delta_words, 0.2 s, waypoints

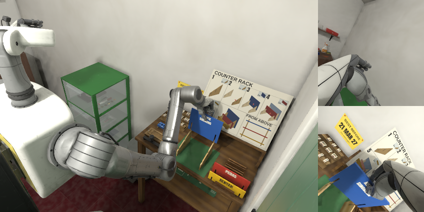R 288 696 834, 31 94 -12, 58 -9 81, 1, tips 17 42 134, 26 59 135, 6 59 135, -11 47 60. L -559 350 1044, 75 35 57, 52 23 -82, 104, tips 9 10 133, 25 -112 135, 6 -113 135, -11 -113 131. Base. Camera 947, 3 61 80, 100 -5 0

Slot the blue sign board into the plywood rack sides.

R down 15 tipaway 1 cw 1 close 1t499518493i498491497m500492496r500500500 L right 1 up 1 tipaway 0 B500500500
